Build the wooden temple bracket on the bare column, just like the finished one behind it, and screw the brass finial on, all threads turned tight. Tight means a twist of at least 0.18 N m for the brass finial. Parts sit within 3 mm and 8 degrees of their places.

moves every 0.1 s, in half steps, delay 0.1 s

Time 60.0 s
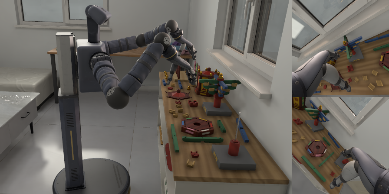C520 R541588544500600500596500526096t515488623i521606624m504606625r487607622l472604602e472593501 L563581653500600500404500473096t515512623i521394624m504394625r487393622l472396602e493564706

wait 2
Ri501500500r500489501l500498501
Ri502500500m501500500r500458494l502476507
Ri502500500m502500500r502437467l506446496
Rm502500500r503451448l507440468
Rl505463455
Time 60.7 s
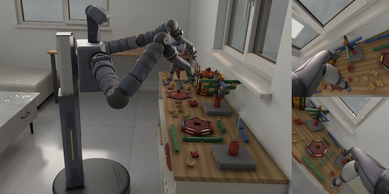C520 R541588544500600500596500526096t515488623i523605624m506606625r489542589l477548596e472593501 L563581653500600500404500473096t515512623i521394624m504394625r487393622l472396602e493564706

Rl501490466
Rl500500486
Rt500501500i500498501m500499500r500501495l500501494 Lt500499500i500501500m500501500r500501500
R494512510t500509501i500492501m500491500 L486498514500502500500t500491501i500509501m500509500r500509500l500507504
R484532528502500500500t500511501m500488500 L466494532500504500500t500488501i500513501m500512500r500512500l500509505e483490550
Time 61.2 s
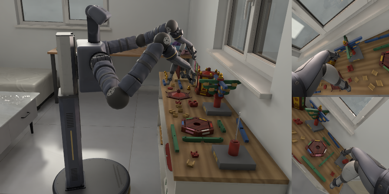C520 R540589545500600500596500526096t515491624i523602625m506603625r490540567l479539560e472594501 L562581654500600500403500474096t515509624i521398625m504397625r488396622l472397603e493564708

R475554542504502502500t500507501m500490500r500500499 L447494555500506500500t500485501i500514501m500512500r500512500l501509504e469488580
R469572550506504502500t500505500i501496500 L429496571500510500500t500487500i500512500m500512500r500512500l501510504e461504596
R471582558508502502500t500505500i500497500 L421502577500514502500t500488500i500511500m500512500r500512500l500508502e455518599
R479584564508502502500t500514501i500493501m500495500r500500498l500501498 L421506577500516502500t500488500i500511500m500512500r500512500l500512501e447522597
R493578572506504502500t500499500i500498500m500499500r499500500l501500500 L423506577500516502500t500495500i500504500m500510500r500510500l500511500
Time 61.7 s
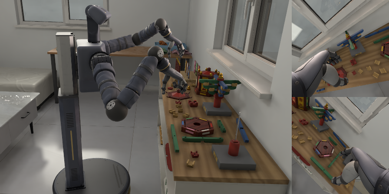C520 R533608560499600506597500524074t515504625i523593626m506592625r490540566l478539559e469612506 L543581672501600500401501484055t515488624i521419626m504417625r488417622l473415609e481565732

R505568580508504502500t500496500m500501500r500500501 L423506577500516502500t500497500i500505500m500505500r500505500l500505500
R517556588508502502500r500500501l500500501 L423506579500514500500t500498500m500503500r500503500l500502500
R527548592508502502500e548486511 L421506579500514500500t499500500i500501500m500501500
R533544592508504502500e564514535 L421506577500516502500t500491499i500505499m500504499
R539540592510504502500e571546561 L423508577500516502500t500499500i500501500m500501500
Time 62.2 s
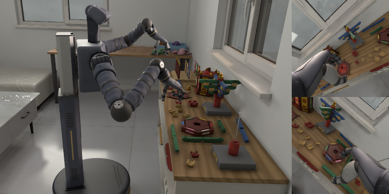C520 R538624584496599513598501521077t515500625i524593626m506593625r490540566l478539560e479613510 L522583693501600500400501498044t515483624i521424625m504424625r488423622l473421609e461573754

R543534593510504500500 L423508577500516502500t501493499i500504499m500502499
R543532595508504500500 L423506577500516502500t500502500i500498500m500499500
R545528595508502500500 L423506577500514502500
R545528593508502500500 L421508577498514502500
R547526591508504500500 L421508577498514500500
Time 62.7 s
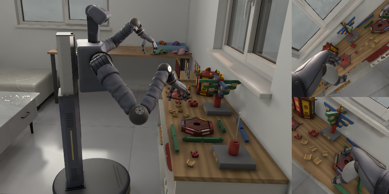C520 R550633610496598521598500519078t515500625i524593626m506593625r490540566l478539560e496626533 L501585714500600500401500512043t515482624i521424625m504424625r488423622l473421609e429578768

R549524591508504500500 L423506575500514500500
R549522591508504500500 L423506575500516502500
R551524591508504500500 L423508577500516502500
R551524591508504500500 L423508575500514500500
R551524589508504500500 L425508573500514500500
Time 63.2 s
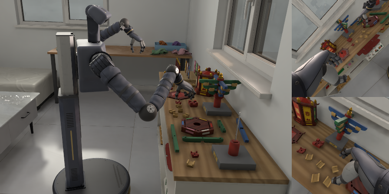C520 R563639636495596528599500516078t515500625i524593626m506593625r490540566l478539560e505631557 L479587735500600500404500526043t515482624i521424625m504424625r488423622l473421609e389576765

R551526589510504500500 L435510563500512500500e412488463
R551528589510504500500 L451510551500508500500e438498471
R553528589508504500500 L470508532e462498480
R553528589508504500500 L488504514
R551532585510504500500
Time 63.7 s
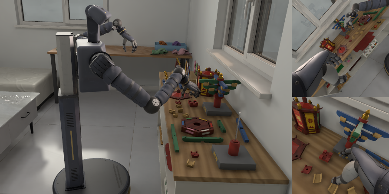C520 R577646662495593535599500513078t515500625i524593626m506593625r490540566l478539560e510630580 L468589746501600499405501532043t515482624i521424625m504424625r488423622l473421609e374574758

R549536581510504500500
R541536568508504500500
R531536550
R518528528
R508514508502502500500
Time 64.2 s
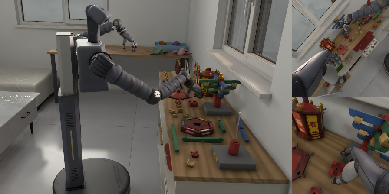C520 R586655679495592540599500511078t515500625i524593626m506593625r490540566l478539560e511625597 L468589747500600499405500532043t515482624i521424625m504424625r488423622l473421609e374574758

hold
hold
hold
hold
R502516498t500504500i500496500m500495500
R502534498
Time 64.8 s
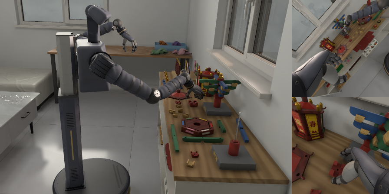C520 R586656679496591540599500511077t515500625i524593626m506593625r490540566l478539560e511625597 L468589746500600499405500532043t515482624i521424625m504424625r488423622l473421609e374574758

R500542498i500496500m500495500
R500538498t500503500i500495500m500495500
R500528500t500503500m500495500
R500518500t500503500i500495500m500495500
R500510500t500503500i500495500m500495500
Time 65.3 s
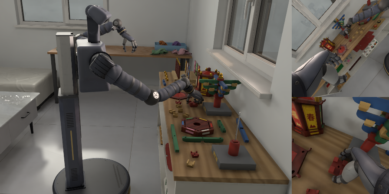C520 R587665679496591540599500511064t515506625i524585625m506584625r490540566l478539560e509628597 L468589746500600500405500532043t515482624i521424625m504424625r488423622l473421609e374574758

Rt500503500i500495500m500495500
Rt500504500i500495500m500495500
Rt500504500i500495500m500495500
Rt500504500i500495500m500495500
Rt500501500i500499500m500499500
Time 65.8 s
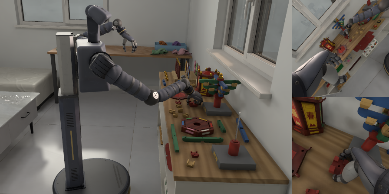C520 R586666679496591540599500511053t515509625i524578626m506578626r490540566l478539560e509628597 L468589746500600500405500532043t515482624i521424625m504424625r488423622l473421609e374574758

Rt500508500i500498500m500497499r500500499l501500499
Rt501515499i500495499m500494498r500500497l501500497
Rt501519498i499492499m500492498
Rm500492498r500500497l501500497
Rt501518498i499490499m500490498r500500497
R498494496r500500497l500500498
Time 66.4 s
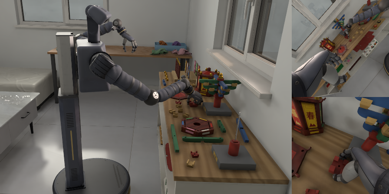C520 R587666678496591540599500511051t515511625i523577626m506577625r490540562l479539556e509628597 L468589746500600500405500532043t515482624i521424625m504424625r488423622l473421609e374574758

R492474484500504500500r500500497l500500498
R486454466500510500500e504510460
R475448440500518500500r500501497l500501498
R465452418500524500500
R459458408500528500500
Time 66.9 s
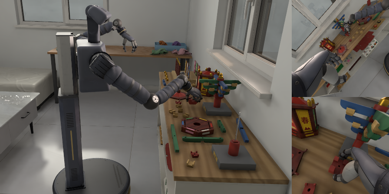C520 R581656666501591541600500498051t515511625i524577626m506577626r490541558l479540553e507633585 L468589746500600499405500532043t515482624i521424625m504424625r488423622l473421609e374574758

R459464404500528500500r500501498l500501498
R459470404500528502500
R459472402500528502500
R457474401500528502500r499501499l500501500e477514434
R459476400500528502500
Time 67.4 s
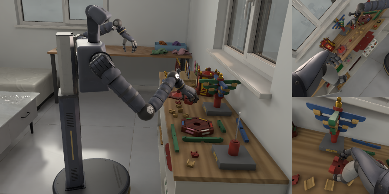C520 R570647640512591540596500471051t515511625i524577626m506577626r490542556l478541551e500640567 L468589746500600499405500532043t515482624i521424625m504424625r488423622l473421609e374574758

R463476400500528500500
R465474400498528500500
R471472398498528502500
R479470398500528502500
R485470396500530502500e485488446
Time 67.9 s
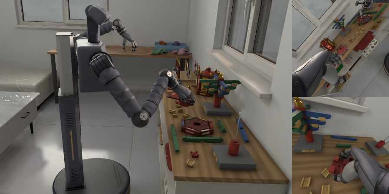C520 R562640612522591535585500447051t515511625i524577626m506577626r490542556l478542551e494641552 L468589746500600499405500532043t515482624i521424625m504424625r488423622l473421609e374574758

R491468396498530502500
R499464396498528500500
R505464398500528500500
R511462400500528502500
R517460402500528502500e506472466
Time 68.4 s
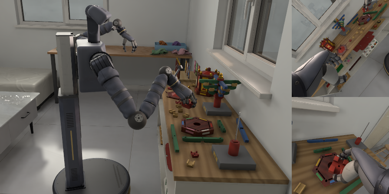C520 R563630584530591528568500426051t515511625i524577626m506577626r490542556l478542551e491636540 L468589746500600499405500532043t515482624i521424625m504424625r488423622l473421609e374574758

R523458404500530500500e510468468
R529458406498530500500
R535458408498528500500
R539456410500528500500
R543456411500530500500
